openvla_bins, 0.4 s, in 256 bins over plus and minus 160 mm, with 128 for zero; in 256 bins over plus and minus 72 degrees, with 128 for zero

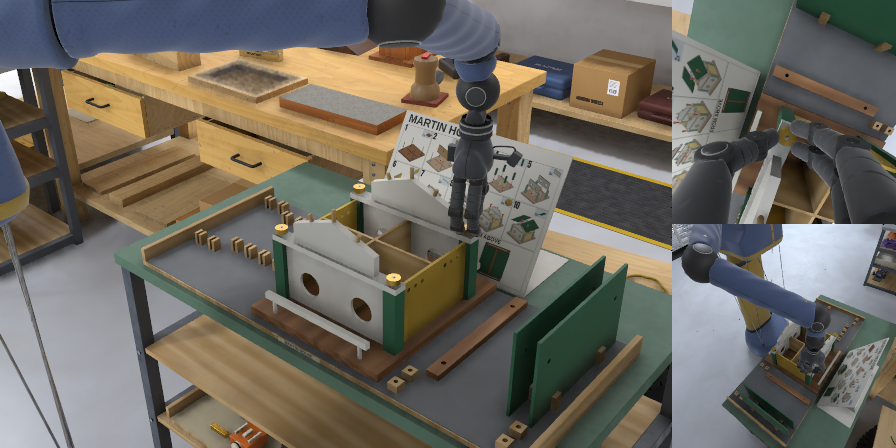R 258 -5 1581, 3 88 48, -41 45 -80, 14, tips 0 -17 175, 15 17 177, -15 20 178. Base. Camera 968, -3 -87 -49

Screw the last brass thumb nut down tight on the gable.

130 129 126 130 195 165 0 128 131 127 128 127 128 128 126 127 128 128 128
